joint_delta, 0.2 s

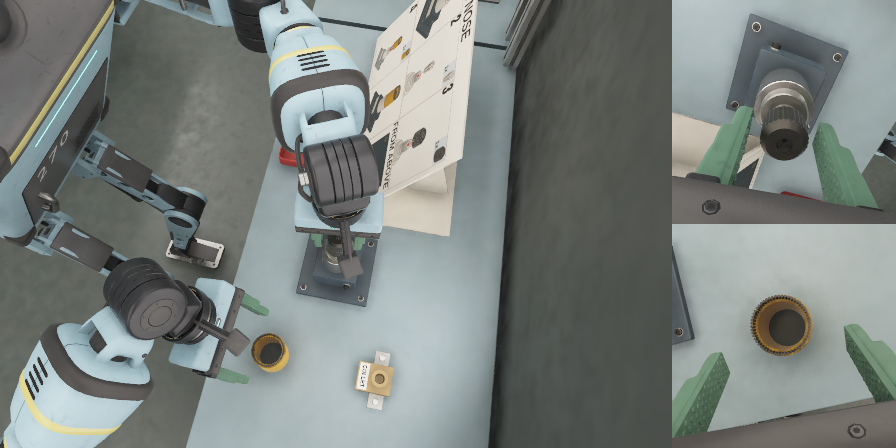R joints 98 52 -61 126 -117 96 62, 501 -224 88, 43 3 -90, 7 -100 0, 88. L joints 125 -5 -83 53 -88 98 -19, 581 -48 135, 0 -1 -100, -98 -22 0, 47. Torso joints 386. Camera 653 -293 810, -11 37 -92, 95 30 0

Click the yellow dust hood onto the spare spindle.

L501501498503501498764500
